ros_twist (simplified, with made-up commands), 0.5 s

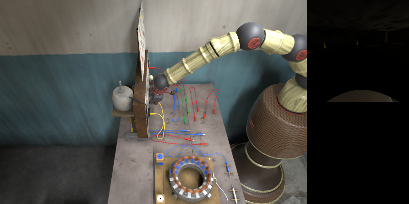R 803 -75 82, 18 -40 -90, 0 -91 41, 9. Base. Camera 764 782 984, 3 -68 -73, -100 -1 -3

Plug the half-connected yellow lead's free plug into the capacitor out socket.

twist: {linear: {x: -0.016, y: 0.003, z: -0.007}, angular: {x: -0.01, y: 0.06, z: -0.02}}
gripper: {position: 0.023}
cmd_vel: {linear: {x: 0.001, y: 0.000}, angular: {z: 0.000}}
